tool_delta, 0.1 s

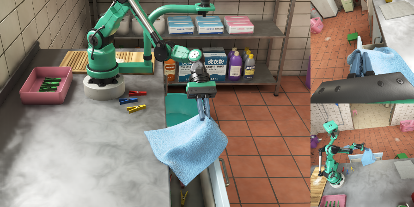R 131 540 845, 7 58 -81, -100 0 -9, 5. Camera 644, 0 51 86, 100 0 0

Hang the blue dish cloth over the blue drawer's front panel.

R478465512502501499501
